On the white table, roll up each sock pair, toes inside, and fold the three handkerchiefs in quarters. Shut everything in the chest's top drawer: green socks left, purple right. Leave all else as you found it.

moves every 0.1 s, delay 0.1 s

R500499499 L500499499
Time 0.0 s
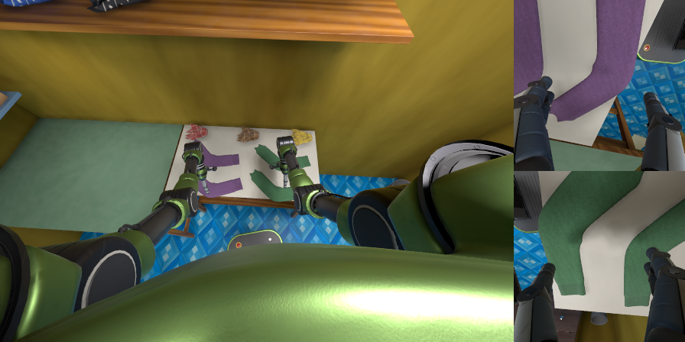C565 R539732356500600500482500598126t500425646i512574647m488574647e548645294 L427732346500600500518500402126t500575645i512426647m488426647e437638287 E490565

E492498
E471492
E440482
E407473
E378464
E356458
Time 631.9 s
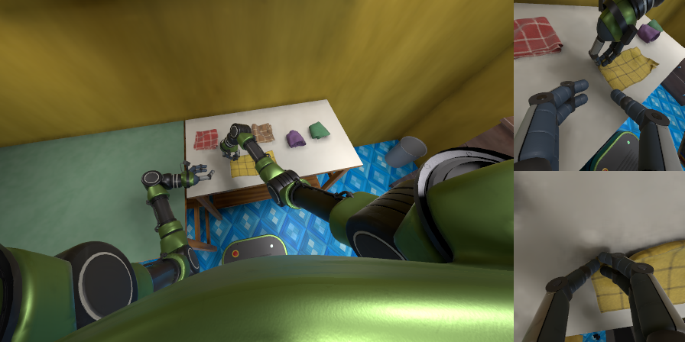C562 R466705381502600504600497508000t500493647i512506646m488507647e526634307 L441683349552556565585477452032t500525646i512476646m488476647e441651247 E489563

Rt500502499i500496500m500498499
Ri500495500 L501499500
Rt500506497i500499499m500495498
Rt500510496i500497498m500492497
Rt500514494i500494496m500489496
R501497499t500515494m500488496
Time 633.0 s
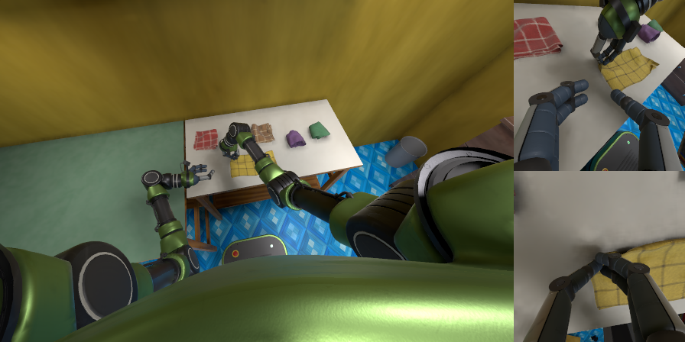C562 R466702381505600506599495510000t500496646i512503646m488508648e526635305 L441683349552556565585477452032t500525646i512476646m488476647e441651246 E489563

R501485499502498498500
hold
hold
hold
hold
R500498499500500499500t500509494i500496498m500490495
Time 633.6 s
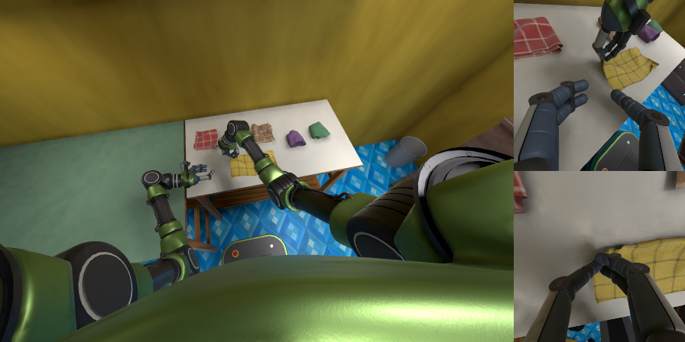C562 R466698381506599508599493511000t500496646i512503646m488508648e526636305 L441683349552556565585477452032t500525646i512476646m488476647e441651246 E489563

R499498499500500498500t500498497i500506500m500500497
R498499499500500496500t500487499i500514501m500511499
R498499499501500495500t500485500i500514501m500516500
R498499498501500495500t500483501i500515501
R498498498501499494500m500508500
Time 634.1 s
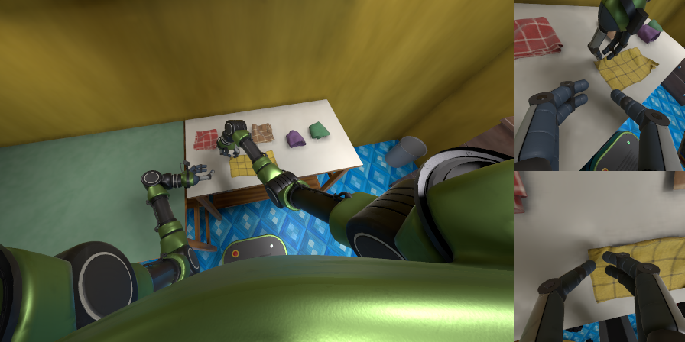C562 R466698381511599508599488511020t500481645i512517646m488520647e524634305 L441683349552556565585477452032t500525646i512476646m488476647e441651246 E489563

R498498499501499494500
R498498499501499494500
R497499499501500494500
R497499498500500494500
R498499499500500495500
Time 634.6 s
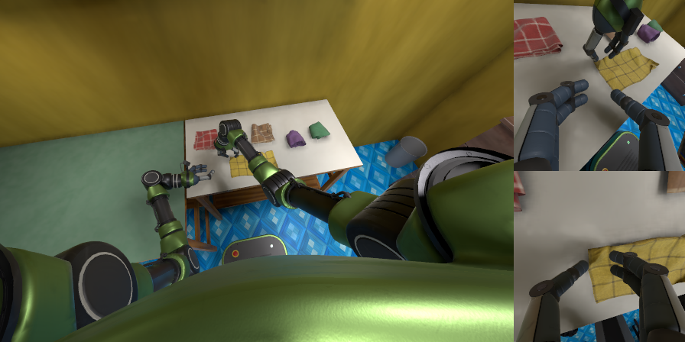C562 R465698380520598510597479512030t500476645i512523647m488523647e521632307 L441683349552556565585477452032t500525646i512476646m488476647e441651246 E489563

R499499499500499496500
hold
hold
hold
R501499500500504501500
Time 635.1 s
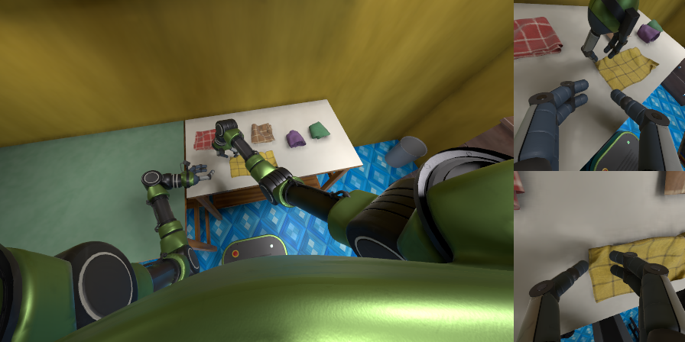C562 R464698380523597510596476513030t500476645i512523647m488523647e519631307 L441683349552556565585477452032t500525646i512476646m488476647e441651246 E489563

R501499500500507502500
R502500501500513504500
R502501502500517505500
R502502502500521506500
R502503502500522507500
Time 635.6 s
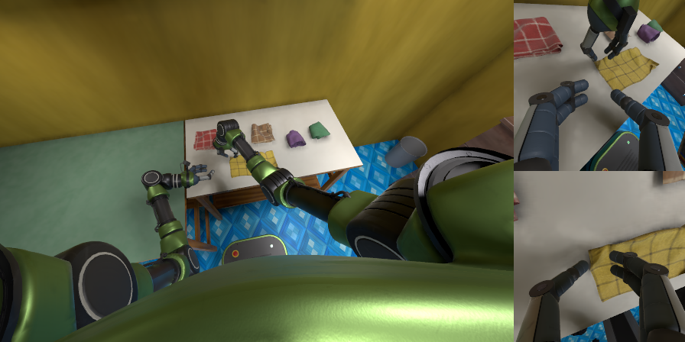C562 R464698381520598506598480496030t500476645i512523647m488523647e521632307 L441683349552556565585477452032t500525646i512476646m488476647e441651246 E489563

R502504502500522507500
R502505501500522507500
R502506501500522507500
R502507500500522506500
R502509500500520506500
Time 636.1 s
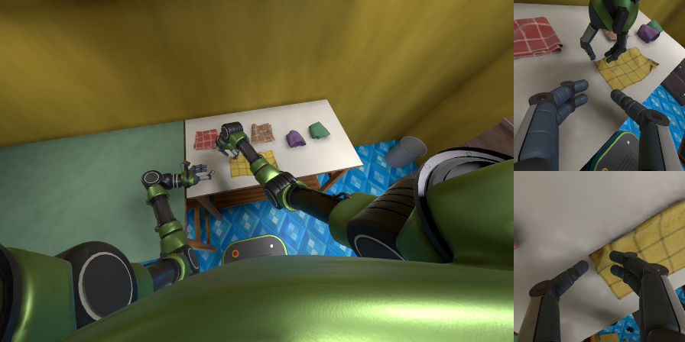C562 R465701382511599500592490463030t500476645i512523647m488523647e524635304 L441683349552556565585477452032t500525646i512476646m488476647e441651246 E489563

R501512499500517505500
R501511499501513504500
R501509499501509503500
R501505499
hold
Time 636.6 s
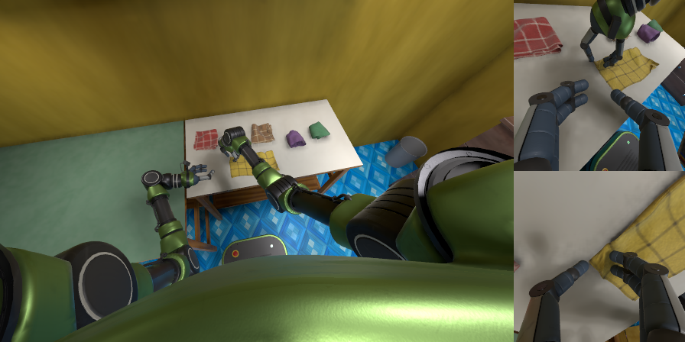C562 R465705382506600499586495450030t500476645i512523647m488523647e525637302 L441683349552556565585477452032t500525646i512476646m488476647e441651246 E489563

R501501499500501500500
hold
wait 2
Rt500504500i500495500m500495500
hold
Rt500504500i500495500m500495500
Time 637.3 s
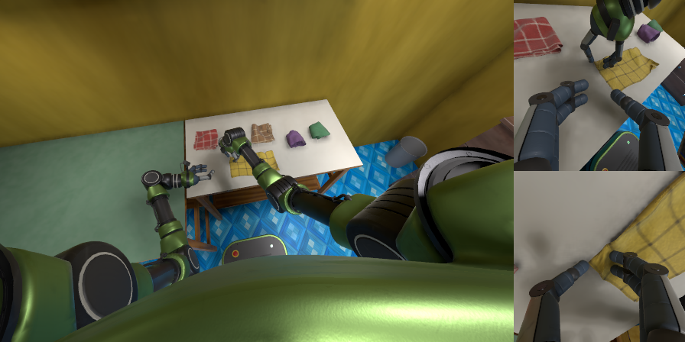C562 R465705382506600499586494449026t500477645i512521647m488521647e525637302 L441683349552556565585477452032t500525646i512476646m488476647e441651246 E489563

R500499500t500504500i500495500m500495500
Rt500504500i500495500m500495500
Rt500504500i500495500m500495500
R501500499t500504500i500495500m500495500
R501501499t500504500i500495500m500495500
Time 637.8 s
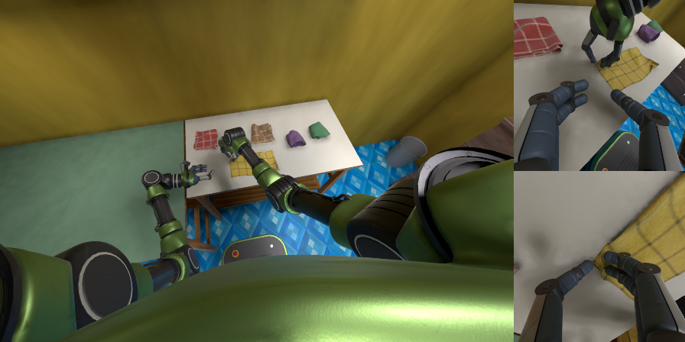C562 R465705382506600499586494449012t500484645i512513647m488513647e525636302 L441683349552556565585477452032t500525646i512476646m488476647e441651246 E489563

R501502499t500504500i500495500m500494500
R501503499t500504500i500495500m500494500
R501503499t500504500i500494500m500494500
Rt500505500i500494499m500494499
Rt500505500i500494499m500499499
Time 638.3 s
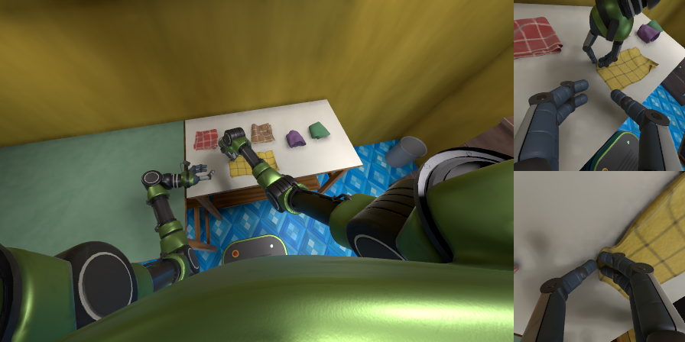C562 R464705382506600499586494449002t500489645i512507647m488508647e525636303 L441683349552556565585477452032t500525646i512476646m488476647e441651247 E489563

Rt500505500i500494500
R502502499t500506500i500496500
R502502499t500507499i500498499
Rt500507499
Rt500506497i500493497m500496498
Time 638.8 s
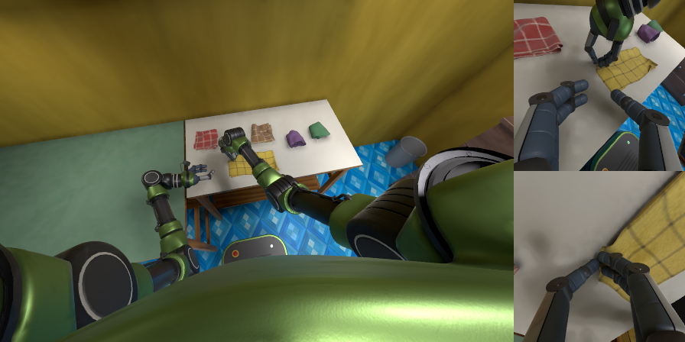C562 R464705382506600499586495449000t500493647i512507648m488510647e525636303 L441683349552556565585477452032t500525646i512476646m488476647e441651247 E489563

Rt500509495i500489496m500492497
Rt500512493i500486495m500489496
Ri500487495
R501501499
hold
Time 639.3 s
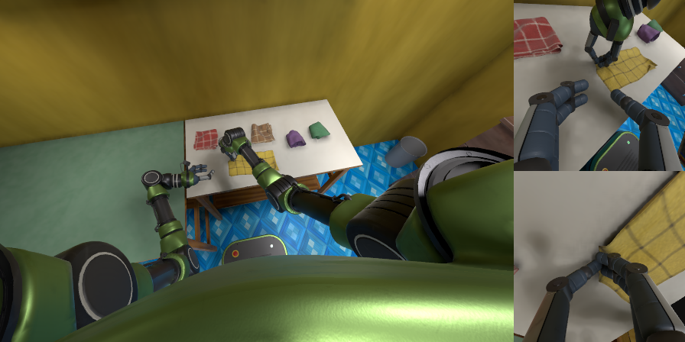C562 R465705382506600499586494449000t500495645i512503647m488508647e525636303 L441683349552556565585477452032t500525646i512476646m488476647e441651247 E489563

R500502499
hold
hold
hold
R500501499
hold
R500502499
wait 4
R500496499501497500500
R500493499501495499500
R500488498502492498500
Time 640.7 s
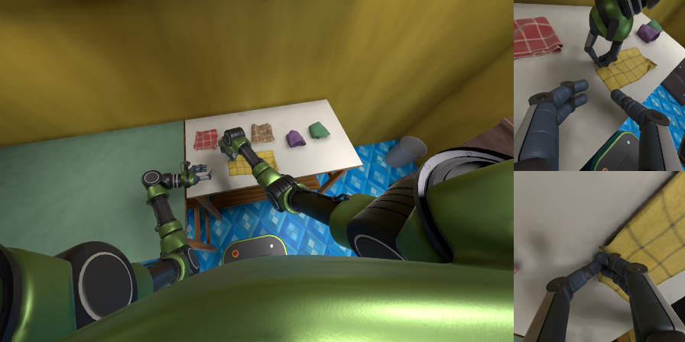C562 R464705382506600499586494450000t500496644i512503647m488508647e525636303 L441683349552556565585477452032t500525646i512476646m488476647e441651247 E489563

R500485498502490498500
R501483497502489498500
R501483498502489498500
R501484498502490498500
R500486499502491498500
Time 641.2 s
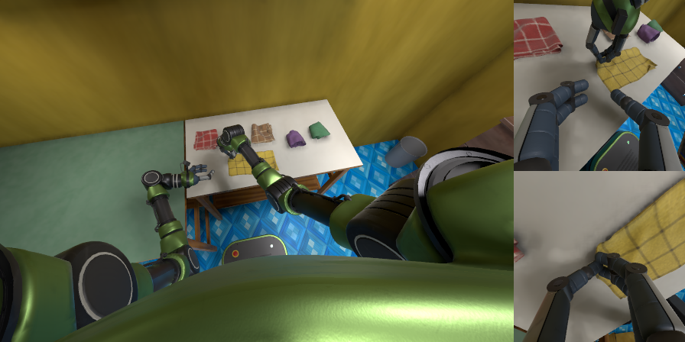C562 R464699381509600503592493462000t500497644i512502647m488504646e525637302 L441683349552556565585477452032t500525646i512476646m488476647e441651246 E489563

R501490499
R501494499
Rt500507497i500494496m500496498
hold
Rt500502500i500498499m500499500
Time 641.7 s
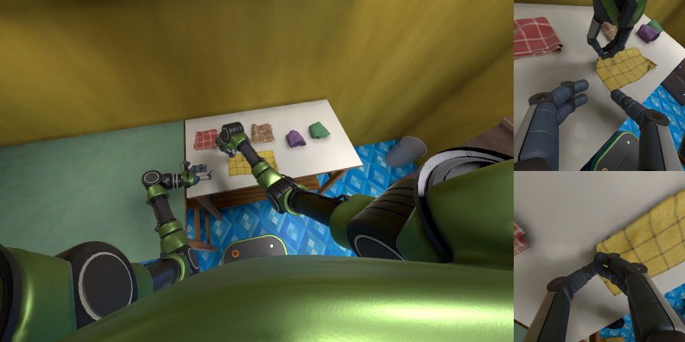C562 R464697381510599505594492468000t500496645i512503647m488505646e525637302 L441683349552556565585477452032t500525646i512476646m488476647e441651246 E489563

Rt500501500i500499499m500501500
R501500499500501500500t500498500i500501499m500502500
R501500499500503500500t500490501i500510501m500509501
R502501498500506501500t500480501i500514500m500514501
R502502498499509501500t500479501i500520501m500518501
R503502498499511502500i500515500
R503502498499512502500
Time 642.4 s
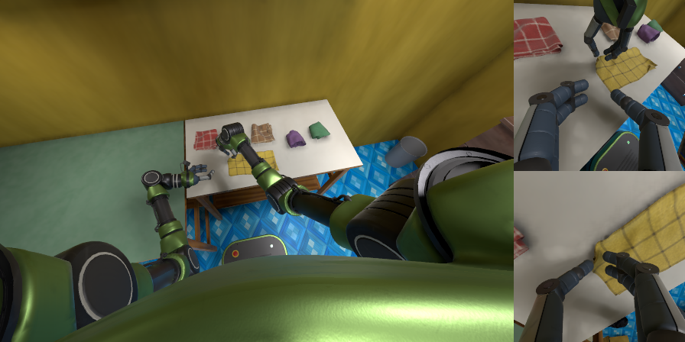C562 R465697381510599504592492462026t500477646i512520647m488521647e525637301 L441683349552556565585477452032t500525646i512476646m488476647e441651246 E489563

R503503497499513502500
R503503497498513502500
R503503497498513502500
R504503498498513502500
R504503498499512502500
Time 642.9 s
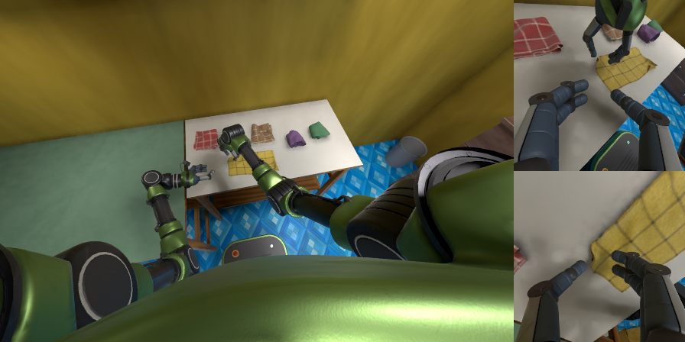C562 R466699380507600500584494446036t500473646i512526647m488526647e526638300 L441683349552556565585477452032t500525646i512476646m488476647e441651246 E489563

R503502498499510502500
R502501498500507501500
hold
R501500499500502500500
hold
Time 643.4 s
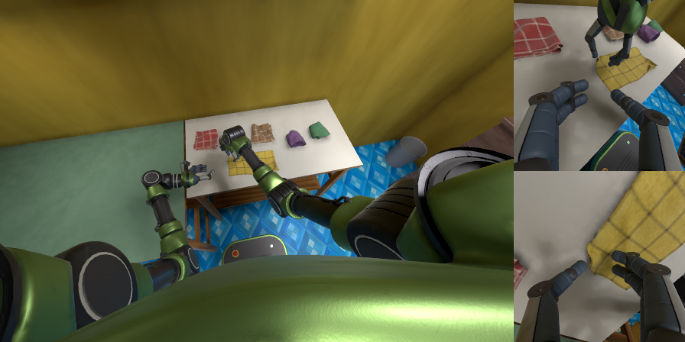C562 R466699380506600498577494437036t500473646i512526647m488526647e527639299 L441683349552556565585477452032t500525646i512476646m488476647e441651246 E489563

hold
hold
R501502499
R500506499
R500509499
R500510499500501501500
